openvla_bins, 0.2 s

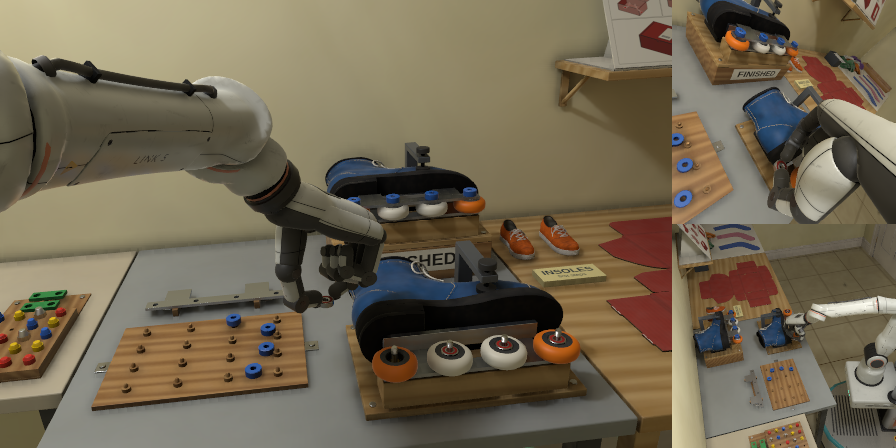R -9 105 736, 4 92 38, 80 -26 54, 5, tips 25 47 155, 26 82 157, 9 64 89, -15 61 79, -31 59 73. Base. Camera 516, -5 -92 -38

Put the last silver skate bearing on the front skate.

156 136 111 128 128 128 0 128 128 128 128 128 128 128 128 128 128 128 128 128 128 128 128 128 128
